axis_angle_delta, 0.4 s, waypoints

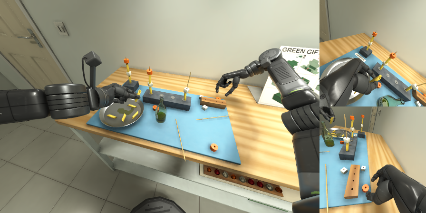R 583 -424 64, -25 28 -93, 74 67 0, 20, tips 15 23 125, 16 71 126, 7 44 74, -10 41 66, -22 39 60. L 510 30 138, 23 -82 -52, -91 -38 19, 1, tips 15 -35 124, 16 -58 126, 7 -44 72, -10 -40 64, -22 -39 59. Base. Head -8 35. Camera 163 -13 408, 71 -11 -70, -14 -99 2

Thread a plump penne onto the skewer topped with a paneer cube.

right position: 0.0 0.0 0.0; thumb: 0.0 0.0 0.0; index: 0.0 0.0 0.0; middle: 0.0 0.0 0.0; ring: 0.0 0.0 -0.1; little: 0.1 0.0 -0.1
left position: -1.2 -8.2 4.5; rotation: -0.70 -0.49 -0.52 17.2; gripper: 0.0; thumb: 0.0 -0.2 -0.1; index: 0.0 0.3 -0.1; middle: 0.0 0.0 0.0; ring: 0.0 0.0 0.0; little: 0.0 0.0 0.0
base: 0.0 0.0 0.0
